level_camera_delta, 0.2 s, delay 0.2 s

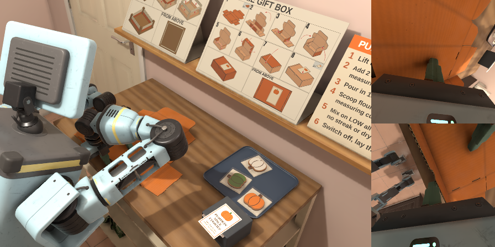R -299 893 879, 11 99 11, 78 -16 61, 0. L -234 939 1010, 45 81 -38, 59 -59 -55, 0. Base. Camera 1815, 0 63 78, 100 0 0

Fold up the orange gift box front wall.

R531506530499583515500 L498516499500501503500
